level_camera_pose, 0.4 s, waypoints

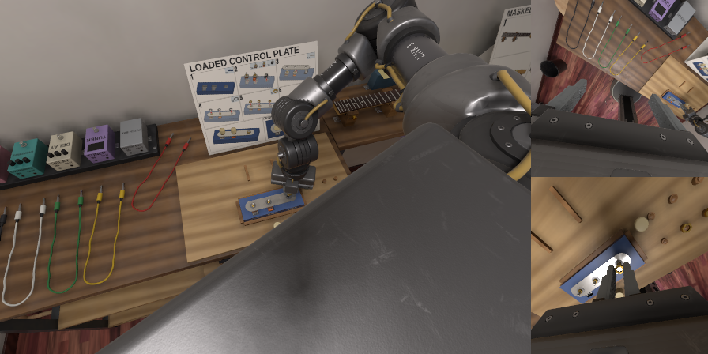R 73 671 335, 0 100 0, 99 0 -16, 14. L -519 248 210, 0 100 0, 81 0 58, 110. Head -36 60. Camera 747, 0 87 50, 100 0 0
R518668334500600500599500484014 L370562302500600500581500558110 E500500

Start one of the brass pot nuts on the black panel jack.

R518670334500600500599500487010
